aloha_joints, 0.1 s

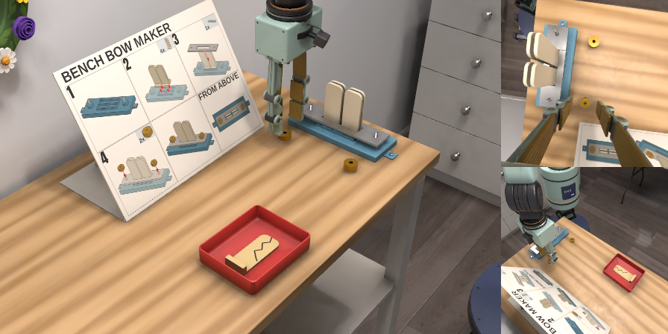R joints 31 41 106 -1 35 41, 668 -396 59, -2 0 -100, 95 32 -2, 62. Torso joints 121. Base. Camera 1419 653 881, -43 -68 -60, -85 53 1
[0.549, 0.709, 1.843, -0.023, 0.604, 0.710, 0.35, 0.121, 0.000, 0.000, 0.000]

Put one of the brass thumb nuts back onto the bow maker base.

[0.552, 0.708, 1.855, -0.007, 0.579, 0.695, 0.35, 0.121, 0.000, 0.000, 0.000]
